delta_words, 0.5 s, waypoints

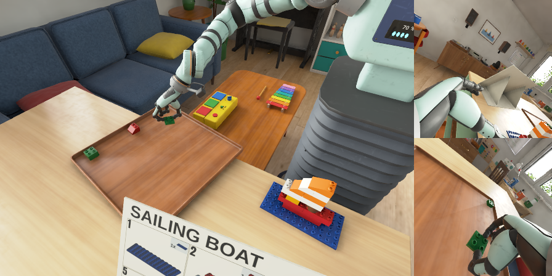R -129 481 578, 0 100 -1, -94 0 -33, 17, tips 14 19 91, 14 58 92, 5 38 53. L 561 397 113, -89 16 43, 43 -5 90, 81, tips 13 10 103, 18 -89 104, 3 -89 105. Base. Camera 549, 0 70 71, 100 0 0

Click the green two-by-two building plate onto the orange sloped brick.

R right 152 up 49 near 121 tipnear 1 ccw 15 tipright 2 close 15t500504498i501493498m500500500 L right 0 B500500500
